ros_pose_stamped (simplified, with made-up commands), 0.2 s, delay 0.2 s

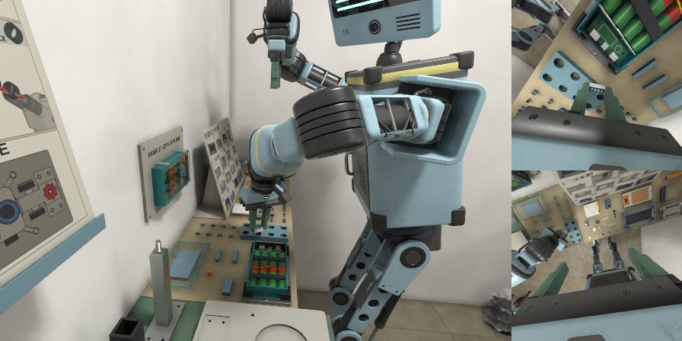R 364 21 446, 0 0 -100, 0 -100 0, 110. L 379 221 58, 7 -10 -99, 82 58 0, 28. Base. Camera 299 942 458, 12 -94 -31, -99 -14 3
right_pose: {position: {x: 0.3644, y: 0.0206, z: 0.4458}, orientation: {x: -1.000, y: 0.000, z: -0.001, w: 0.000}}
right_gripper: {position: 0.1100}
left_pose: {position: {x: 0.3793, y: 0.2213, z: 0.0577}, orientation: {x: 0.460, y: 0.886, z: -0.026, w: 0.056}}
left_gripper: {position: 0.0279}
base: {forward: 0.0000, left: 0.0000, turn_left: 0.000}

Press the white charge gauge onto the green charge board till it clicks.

right_pose: {position: {x: 0.3645, y: 0.0207, z: 0.4457}, orientation: {x: -1.000, y: 0.000, z: -0.001, w: 0.000}}
left_pose: {position: {x: 0.3350, y: 0.2802, z: 0.0605}, orientation: {x: 0.665, y: 0.744, z: -0.040, w: 0.047}}
left_gripper: {position: 0.0000}
